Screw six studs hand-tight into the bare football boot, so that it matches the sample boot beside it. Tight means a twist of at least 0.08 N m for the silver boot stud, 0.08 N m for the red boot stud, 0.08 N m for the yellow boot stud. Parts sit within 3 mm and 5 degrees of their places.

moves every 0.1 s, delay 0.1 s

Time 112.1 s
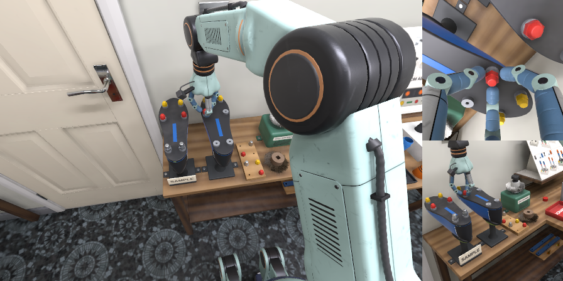C551 R493610371500600500463500593024t500480647i517510646m483510647e530528295 E491552

R500501500500442500500
R500500500500442500500
R501499500500443500500
R500500500500443500500
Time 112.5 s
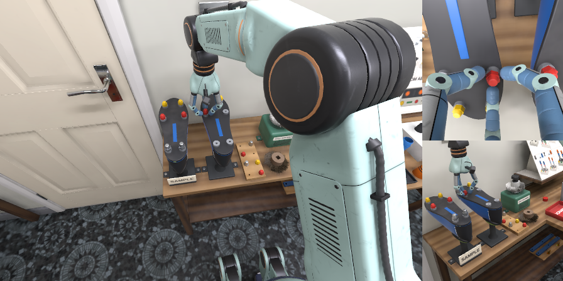C551 R493610371500600500405500533024t500480647i517510646m483510647e530528295 E491552

R500501500500443500500
R500500500499443499500
R500500500499444499500
R500500500500443500500
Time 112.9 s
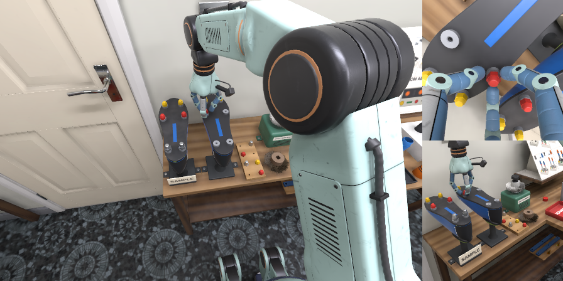C551 R493611371500600500414500450024t500480647i517510646m483510647e530528295 E491552

R500500500500444500500
R500500500500447500500
R500500500500466500500
hold
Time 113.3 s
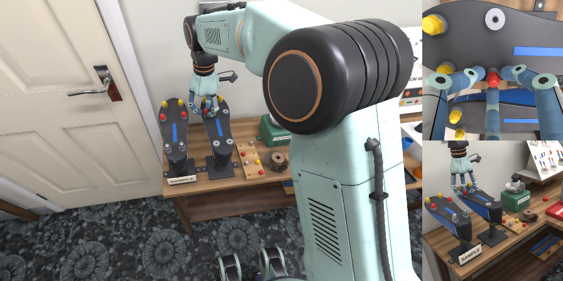C551 R493611371500600500474500403024t500480647i517510646m483510647e530528295 E491552

R500500500500498500500
hold
hold
Rt500506500i497498500m504497500
R500500500500501500500
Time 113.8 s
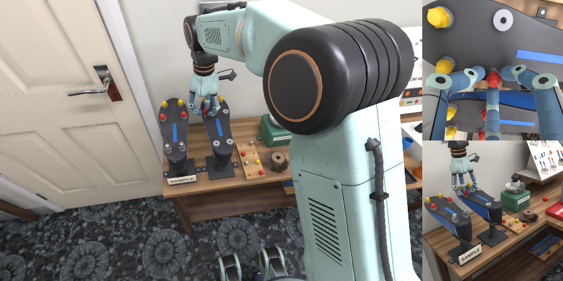C551 R493611371500600500479500402024t500480647i517510646m483510647e530528295 E491552

Rt500506500i497498501m504497500
R500500500500501500500t500506500i496498501m505497500
R500500500500502500500t500501500i496498500m501500500
R500500500500508500500i495497499
